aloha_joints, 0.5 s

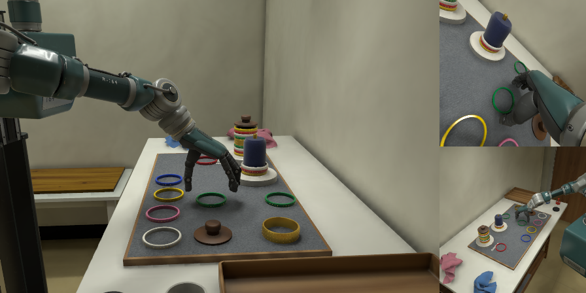R joints 98 50 -112 109 57 -48 54, 570 -121 55, 1 -3 -100, 94 34 0, 83, tips 15 -2 124, 21 96 125, 4 95 126, -12 97 122, -28 96 106. Torso joints 640. Camera 760 -872 361, -21 94 -27, 98 22 0
[1.708, 0.866, -1.958, 1.899, 0.999, -0.837, 0.949, 0.87, 0.015, -0.002, 0.124, 0.021, 0.096, 0.125, 0.004, 0.095, 0.126, -0.012, 0.097, 0.122, -0.028, 0.096, 0.106, 0.640]

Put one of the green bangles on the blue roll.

[1.640, 0.850, -1.959, 1.874, 0.921, -0.813, 0.996, 0.87, 0.015, -0.002, 0.124, 0.021, 0.096, 0.125, 0.004, 0.096, 0.126, -0.012, 0.097, 0.122, -0.028, 0.096, 0.106, 0.640]
